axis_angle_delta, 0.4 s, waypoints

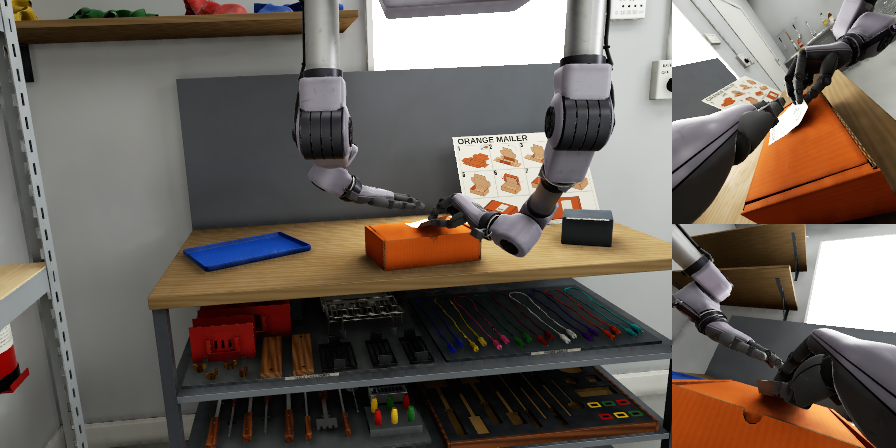R 321 9 905, 52 73 -45, 53 14 84, 0, tips 15 42 123, 21 51 125, 5 55 125, -12 43 56, -28 40 51. L 342 117 878, 16 -27 -95, -48 82 -31, 29, tips 56 -104 74, 30 -143 97, 5 -153 101, -20 -145 97, -44 -122 85. Base. Camera -986 103 1214, 97 11 -23, 10 -99 -4

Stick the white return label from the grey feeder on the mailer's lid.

right position: -0.1 0.1 0.0; rotation: 0.04 0.86 0.51 0.2; thumb: 0.4 1.1 -0.4; index: -0.1 -1.1 -0.5; middle: 0.0 -0.2 -0.1; ring: 0.0 0.0 0.0; little: 0.0 -0.1 0.1
left position: -0.6 0.0 -4.7; rotation: 0.91 -0.04 0.40 0.4; gripper: 2.9; index: 0.0 0.0 0.0; ring: 0.0 0.0 0.0; little: 0.0 0.1 0.1
base: 0.0 0.0 0.0
